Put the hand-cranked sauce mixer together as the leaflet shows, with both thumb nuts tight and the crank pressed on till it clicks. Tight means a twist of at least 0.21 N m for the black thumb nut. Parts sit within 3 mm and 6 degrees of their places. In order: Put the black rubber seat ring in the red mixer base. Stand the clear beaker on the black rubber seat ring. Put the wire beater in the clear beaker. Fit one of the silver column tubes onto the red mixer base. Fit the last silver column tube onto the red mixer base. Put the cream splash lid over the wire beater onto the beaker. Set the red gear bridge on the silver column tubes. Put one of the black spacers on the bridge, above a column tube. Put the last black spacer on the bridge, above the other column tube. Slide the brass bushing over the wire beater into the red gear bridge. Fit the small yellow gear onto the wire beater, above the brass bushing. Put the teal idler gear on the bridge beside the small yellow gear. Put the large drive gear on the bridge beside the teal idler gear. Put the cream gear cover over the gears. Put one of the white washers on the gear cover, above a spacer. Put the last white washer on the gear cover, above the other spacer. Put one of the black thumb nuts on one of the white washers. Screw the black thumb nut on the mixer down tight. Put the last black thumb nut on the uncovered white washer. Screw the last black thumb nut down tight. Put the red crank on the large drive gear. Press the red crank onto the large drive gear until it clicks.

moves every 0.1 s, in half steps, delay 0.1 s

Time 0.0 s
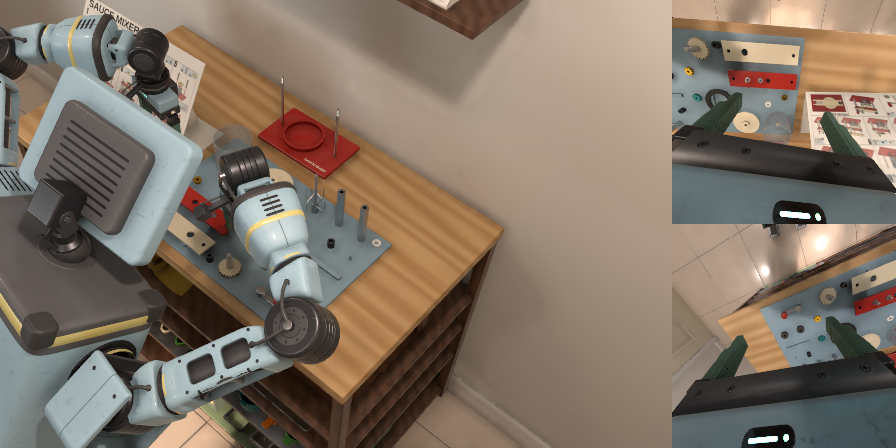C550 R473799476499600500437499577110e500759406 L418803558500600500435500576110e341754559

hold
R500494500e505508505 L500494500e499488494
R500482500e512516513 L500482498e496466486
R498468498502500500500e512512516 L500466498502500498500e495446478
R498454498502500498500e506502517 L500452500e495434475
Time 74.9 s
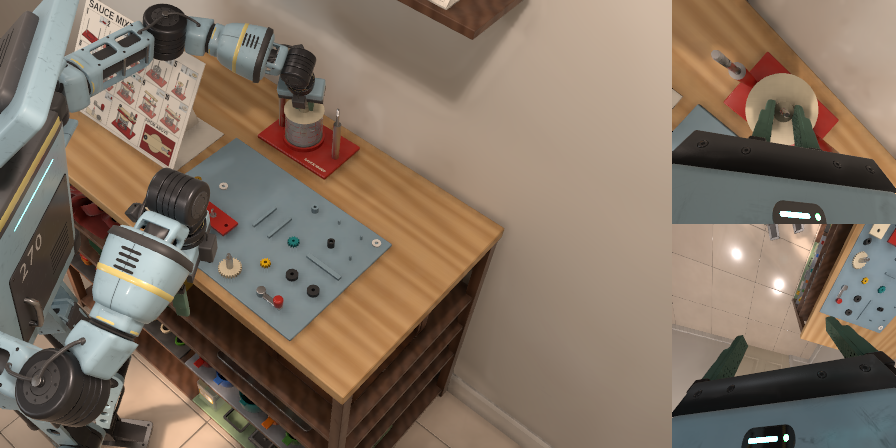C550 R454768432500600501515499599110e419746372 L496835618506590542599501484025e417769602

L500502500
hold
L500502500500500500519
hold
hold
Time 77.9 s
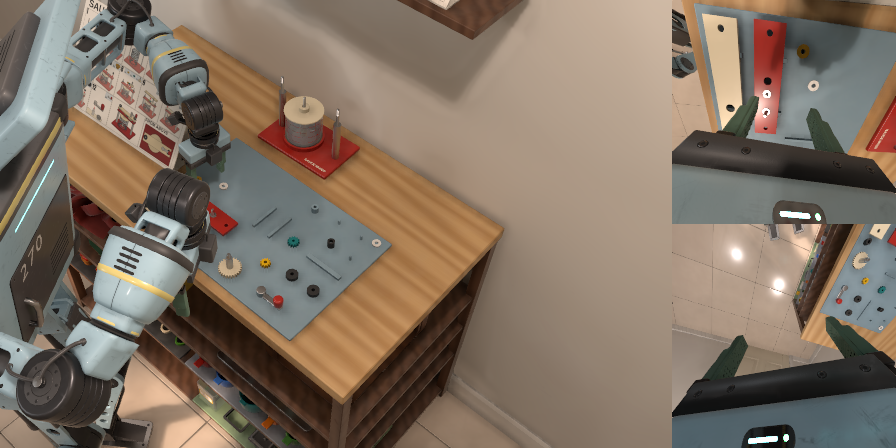C550 R454768432500600501515499599110e419747372 L438840556496600504572500570068e395769615

L479526477494486497500
L488518489498494498500
L497510496
hold
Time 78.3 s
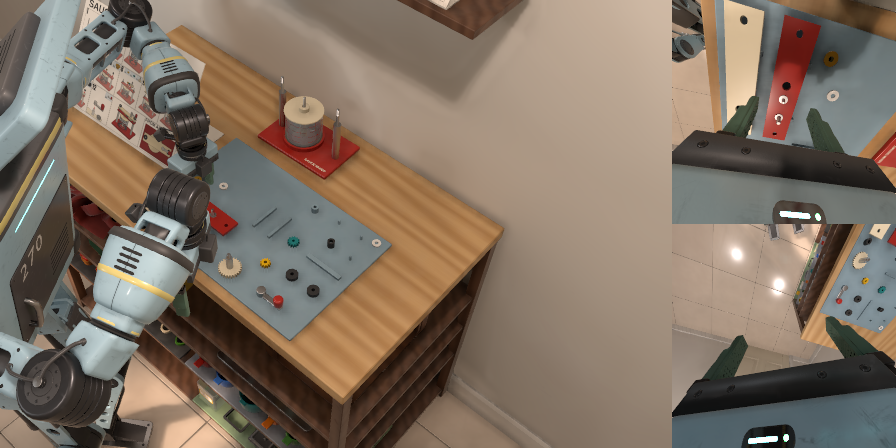C550 R454768432500600501515499599110e419747372 L434845552499600500565500576068e394770615

L500500500
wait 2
L500520500
L502540500
L502548502
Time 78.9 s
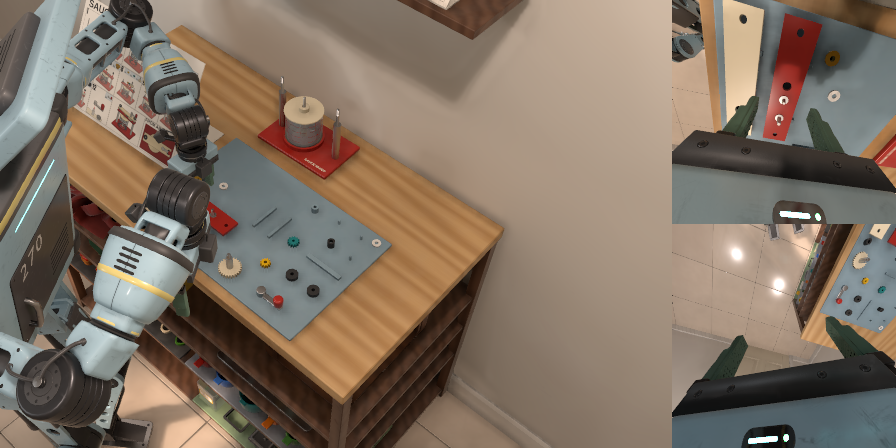C550 R454768432500600501515499599110e419747372 L434847552499600500565500576068e395771615

L500548502e512504496
L500540500
L502530500
L498522500
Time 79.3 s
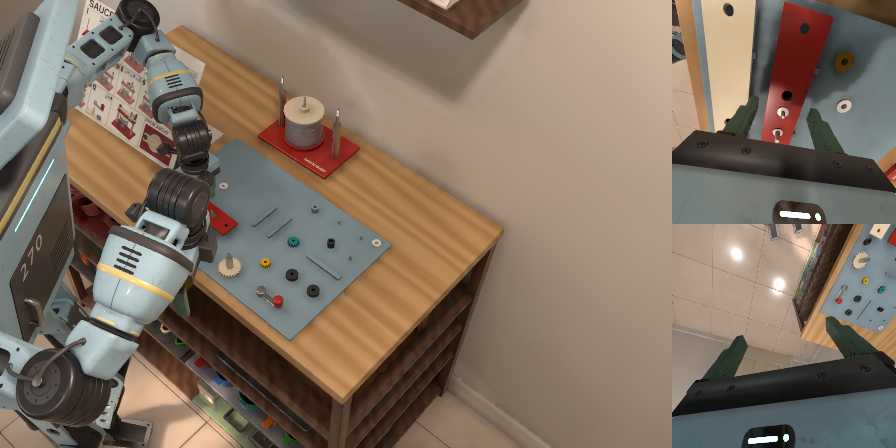C550 R454768432500600501515499599110e419747372 L435858552499600500565500576068e398773613

L500514500
hold
hold
L500500500500500498473
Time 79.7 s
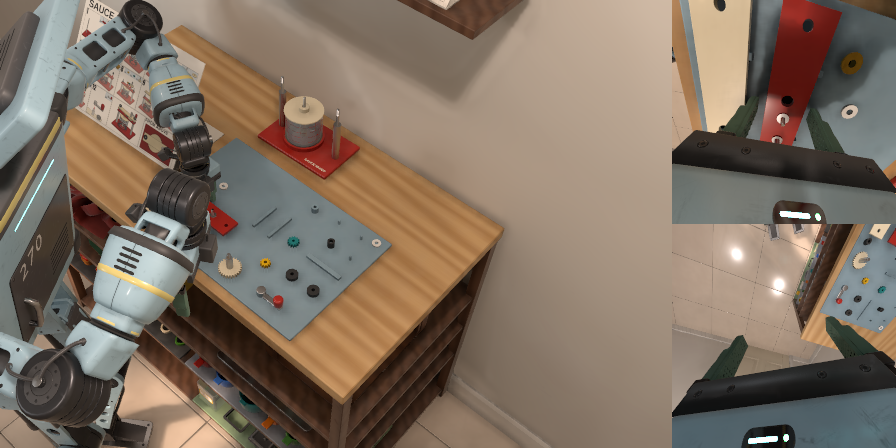C550 R454768432500600501515499599110e419747372 L434860552499600500565500576068e399774613

hold
hold
hold
hold
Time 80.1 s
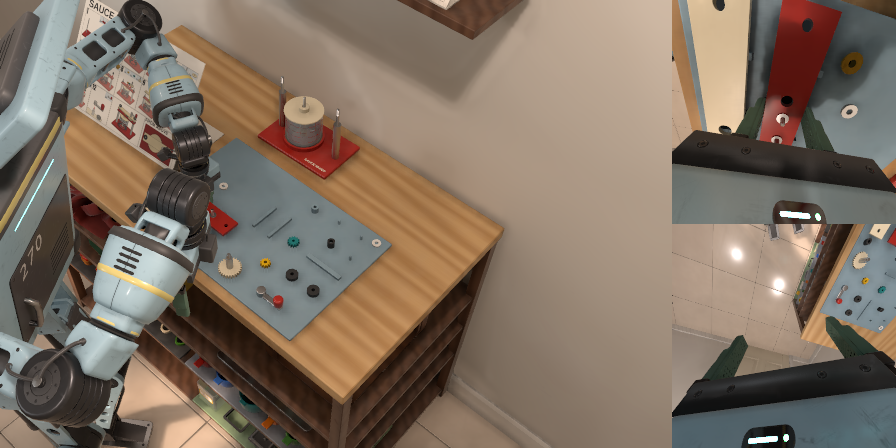C550 R454768432500600501515499599110e419747372 L434861552500600500565500576050e399774613

hold
L500480500
L502456502
L518432516
L535418532
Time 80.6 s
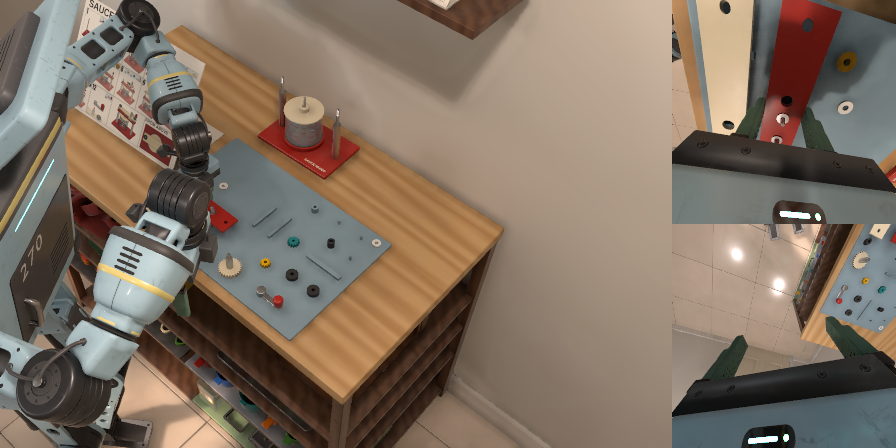C550 R454768432499600501515499599110e419747372 L435856552500600500565500576050e397773614

L551422546500498502500
L562434556
L567442562500498500500
L569448563
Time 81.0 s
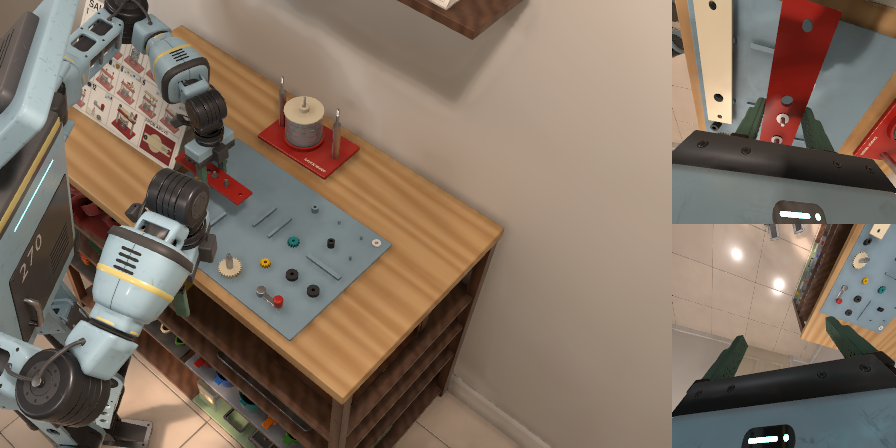C550 R454768432500600501515499599110e419747372 L445840562499600500565501576050e393768615

L571450563
L571452563
L571452563
L571452563
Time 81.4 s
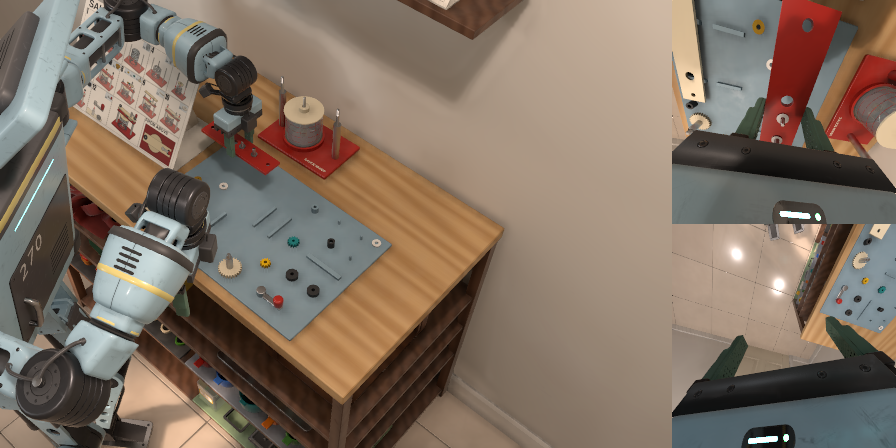C550 R454768432500600501515499599110e419747372 L460829576499600500564501577050e395767615

L571452563500498498500
L571452563e540484482
L571454565502498500500
L571458565
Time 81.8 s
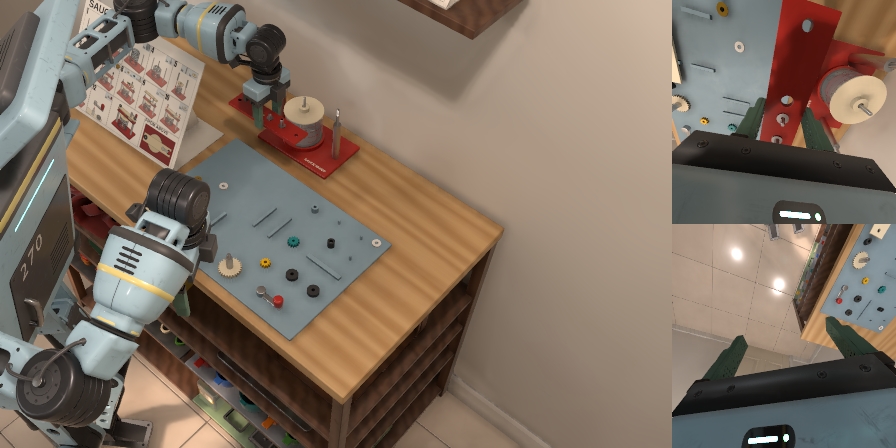C550 R454768432499600501515499599110e419747372 L478817591499600499563501577050e405764610

L562470556
L551484546
L532498530
L516506514502498498500
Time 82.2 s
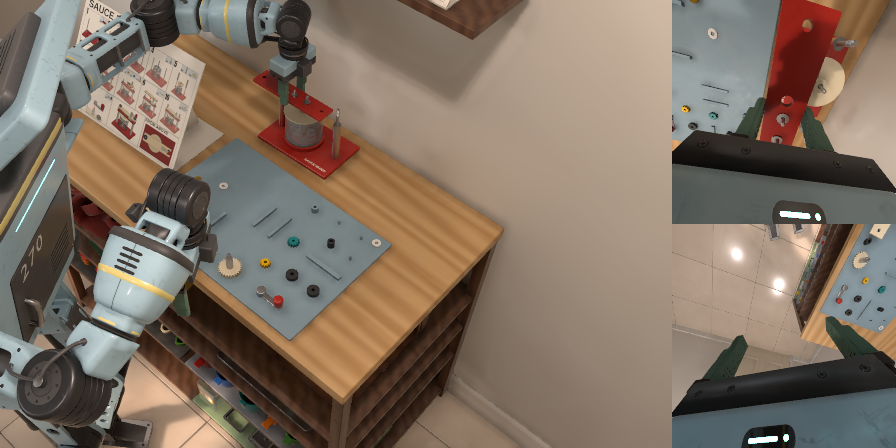C550 R454768432500600501515499599110e419747372 L491812603499600499563501578050e415763604

L507506505
hold
hold
hold
hold
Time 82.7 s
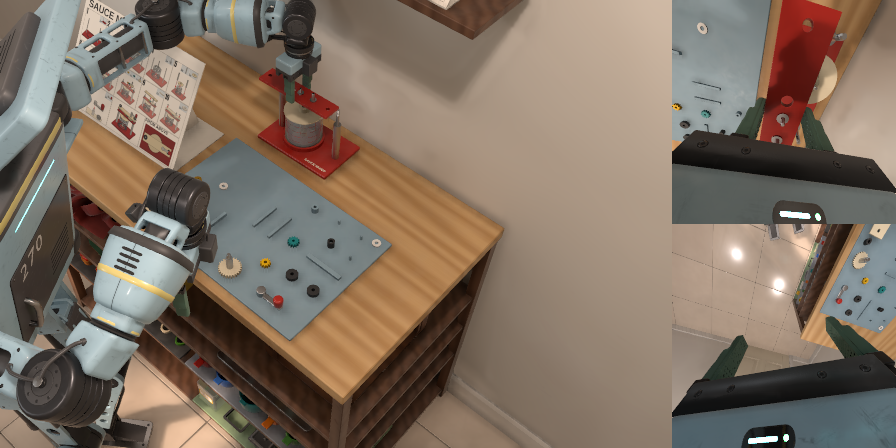C550 R454768432500600501515499599110e419747372 L492813604499600500563500578050e415763604

L511508519
L523518539
L530524544
L528524541
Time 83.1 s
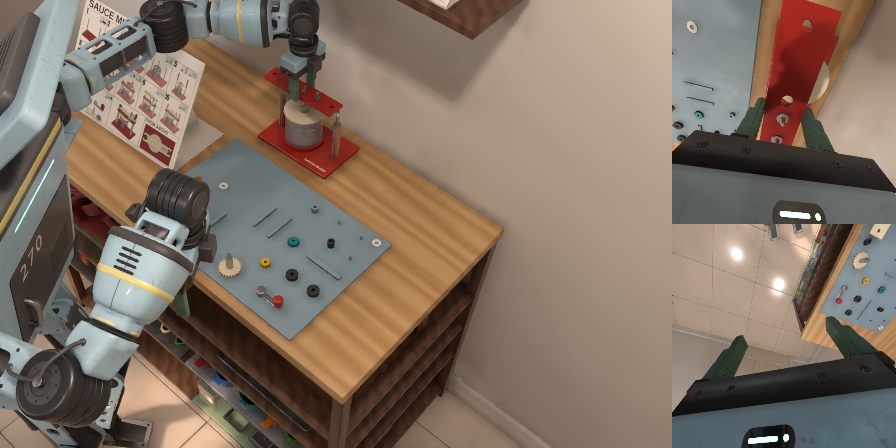C550 R454768432500600501515499599110e419747372 L495816609499600500562501578050e418763602

L518518528
L510510515
L503508506
L500508500
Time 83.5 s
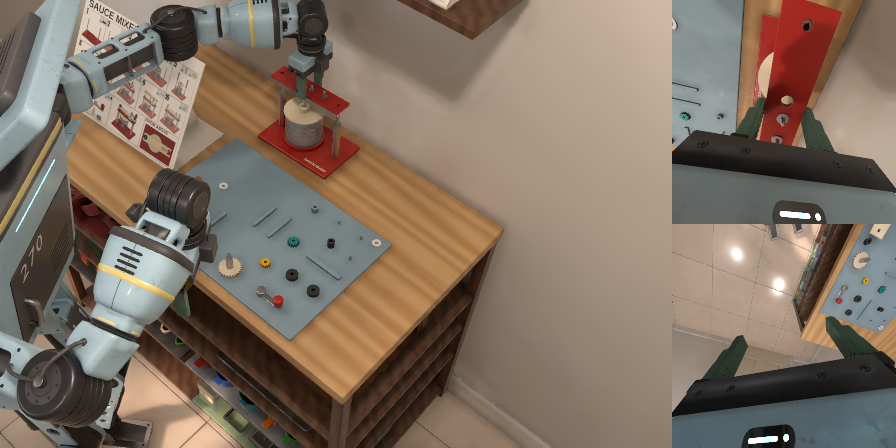C550 R454768432500600501515499599110e419747372 L499819615499600500562501578050e424765597

L500508500
L500508500
hold
hold
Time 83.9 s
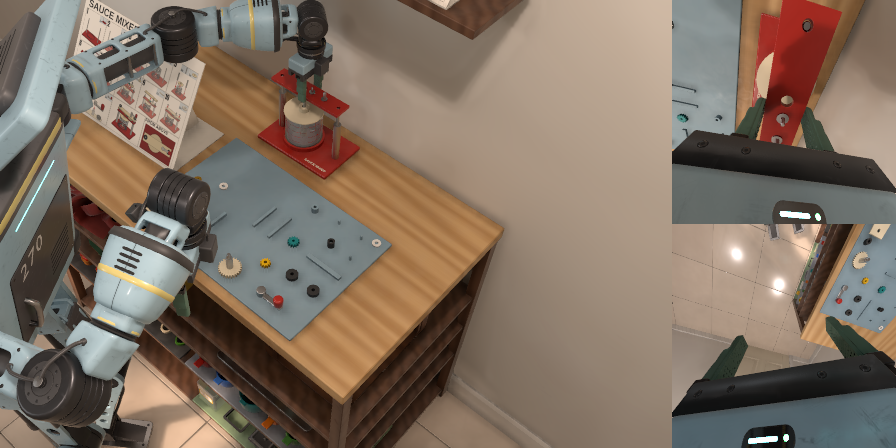C550 R454768432500600501515499599110e419747372 L499821615499600500563500578050e424766597

hold
L500512500
L500524498
L500524498
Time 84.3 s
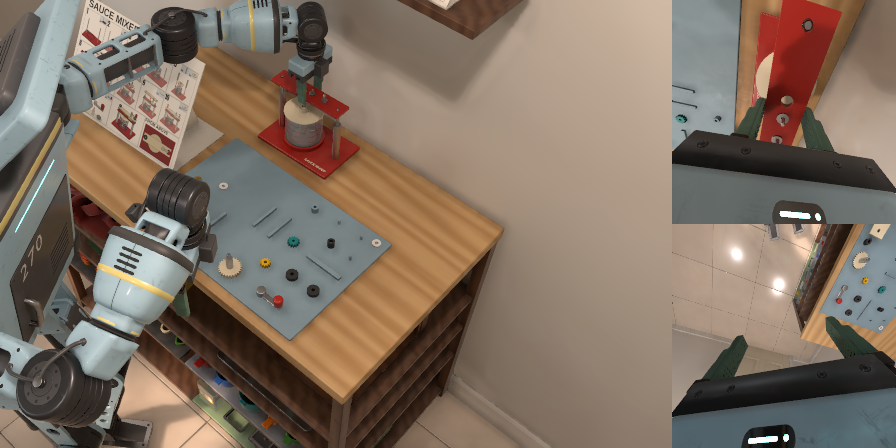C550 R454768432500600501515499599110e419747372 L499824614499600500563500578050e424767597

L500514500
L500506500
hold
hold
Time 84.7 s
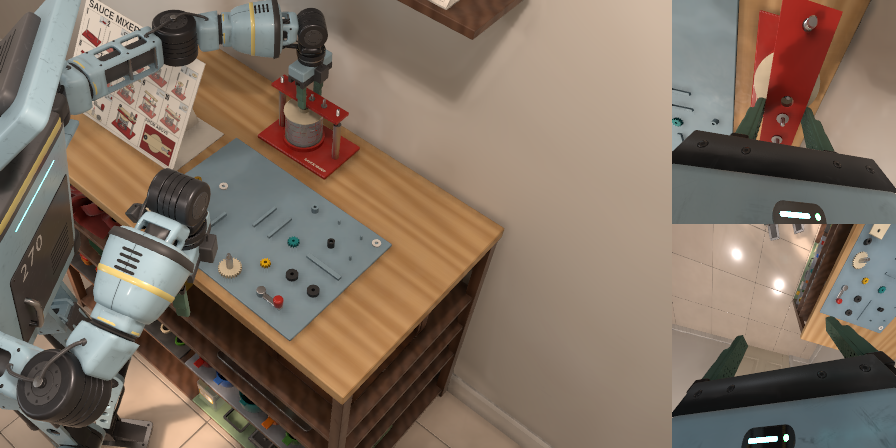C550 R454768432499600501515499599110e419747372 L499826614499600500563500578050e424768597

L500510500
L500520500
L500524500
L500522500
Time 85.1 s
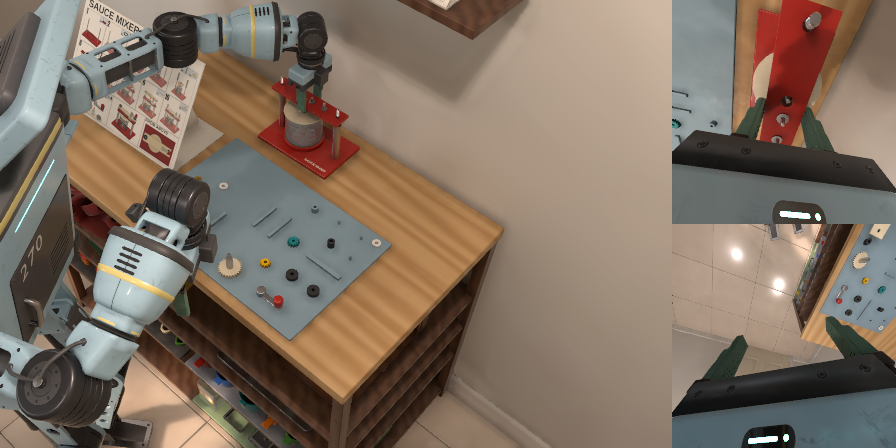C550 R454768432500600501515499599110e419747372 L499830614499600500563500578050e424769596

L500516500
L500508500
L500504500
hold
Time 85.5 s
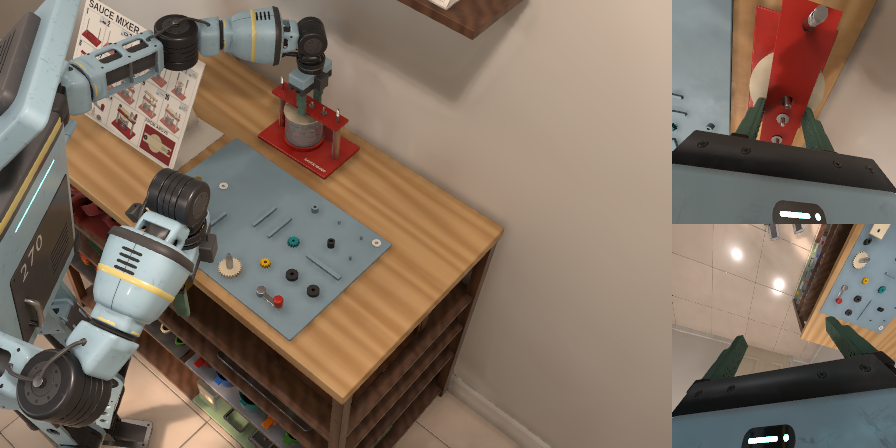C550 R454768432500600501515499599110e419747372 L499833614500600500563500578050e424771596

hold
hold
L500502500500500502518
hold
hold
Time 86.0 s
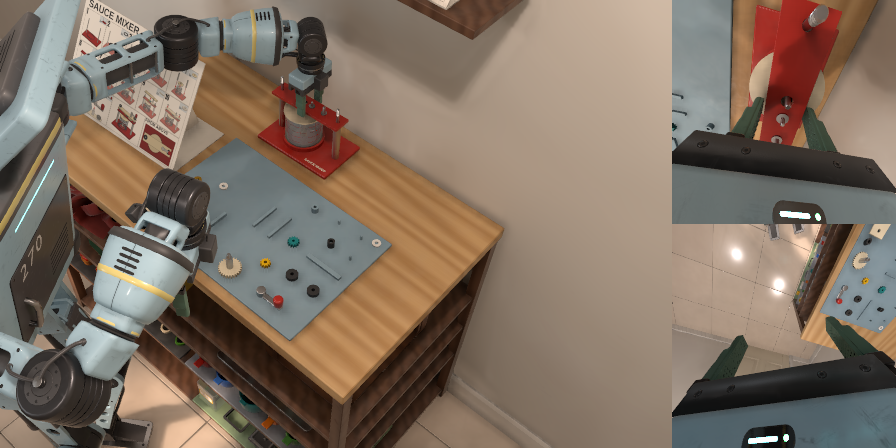C550 R454768432499600501515499599110e419747372 L499833614499600499563501578062e424771596

hold
hold
hold
L500474500
L500446500e497470505
